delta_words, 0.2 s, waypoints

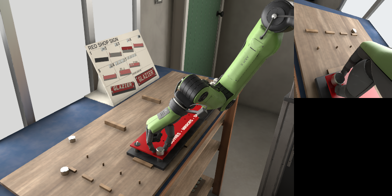R 43 513 656, 0 100 0, -98 0 -18, 10, tips 14 28 124, 15 63 125, 7 44 72, -10 42 64. Base. Camera 579, 0 45 89, 100 -1 0

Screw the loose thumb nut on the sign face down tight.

R up 1 near 1 tipaway 0 open 5t494498500i506504500m500500498r500500499 B500500500
